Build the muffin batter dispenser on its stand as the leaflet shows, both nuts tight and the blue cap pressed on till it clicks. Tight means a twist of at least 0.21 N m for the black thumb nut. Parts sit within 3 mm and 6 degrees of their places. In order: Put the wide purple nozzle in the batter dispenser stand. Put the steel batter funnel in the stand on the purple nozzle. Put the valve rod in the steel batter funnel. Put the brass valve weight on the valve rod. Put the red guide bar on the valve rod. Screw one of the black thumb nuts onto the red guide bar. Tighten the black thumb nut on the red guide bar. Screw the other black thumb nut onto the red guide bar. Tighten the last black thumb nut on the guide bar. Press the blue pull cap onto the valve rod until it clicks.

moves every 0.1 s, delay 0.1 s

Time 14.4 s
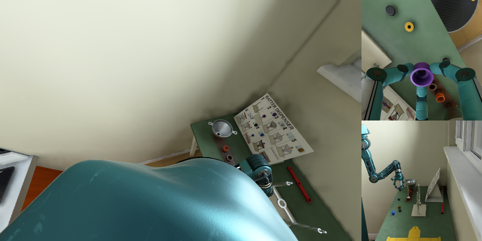C558 R584670256500600501438499578032t500477652i521512652m478513652e520645250

R542487462499506499500
R545487466499505499500
R548487471
R552487478
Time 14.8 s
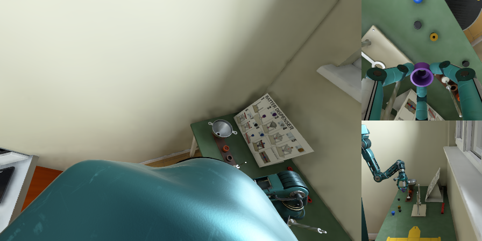C558 R600665243500600501443499582032t500477652i521512652m478513652e532642249

R554489485
R554494496500497499500
R552501505500494499500
R544513511499493499500
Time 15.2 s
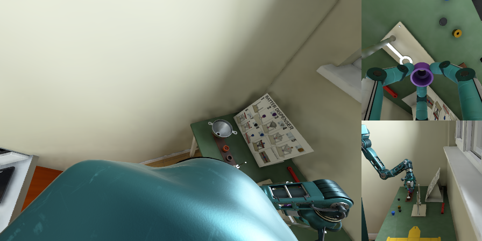C558 R622662238499600501441499581032t500477652i521512652m478513652e550633248

R533524513500494499500
R521534509500496499500
R513538503500497499500
R507531500
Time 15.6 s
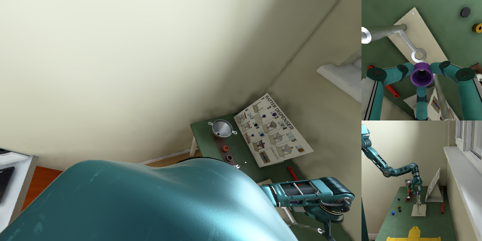C558 R634673241499600500435499576032t500477652i521512652m478513652e559627249

R504519499m519487490
R502509500m519487490
Rm519487490
R500501501500500499500m519487490
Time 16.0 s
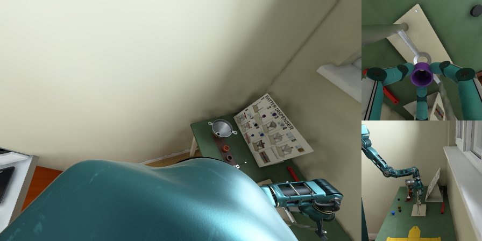C558 R636680241499600500434499575032t500477652i521512652m478513652e559627249

Rm519487490
Rm519487490
R499504501m519487490
R499510501m519487490
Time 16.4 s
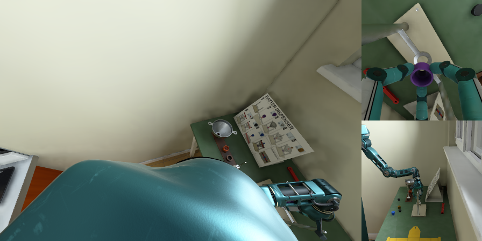C558 R636681241500600500434500575032t500477652i521512652m478513652e559627249

R499517501m519487490
R499520501m519487490
R499518501m519487490
R500515500m519487490
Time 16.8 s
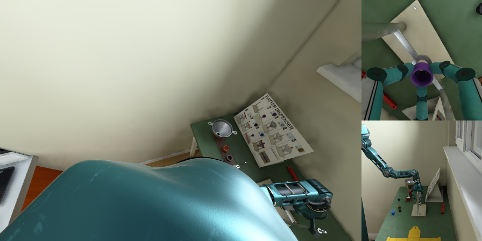C558 R636689241500600500434500575032t500477652i521512652m478513652e559628249

R500512500m519487490
R500509500m519487490
Rm519487490
R500501500m519487490
